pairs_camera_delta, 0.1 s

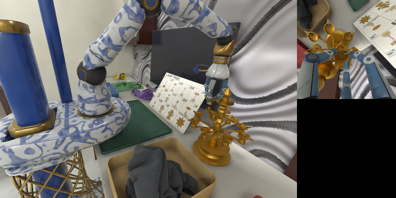R 288 -11 609, -4 92 39, 64 -28 72, 29, tips 0 -36 147, 14 8 148, -13 8 148. Base. Camera 1255, 4 -92 -39

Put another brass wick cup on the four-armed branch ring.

position x=-1 y=+1 z=-2 rotation rx=+0.1 ry=-0.2 rz=-0.3 grip=-14 thumb thumb_x=+0 thumb_y=+15 thumb_z=-4 index index_x=-14 index_y=-10 index_z=-8 middle middle_x=+15 middle_y=-10 middle_z=-9 | base forward=+0 left=+0 turn_left=+0.0
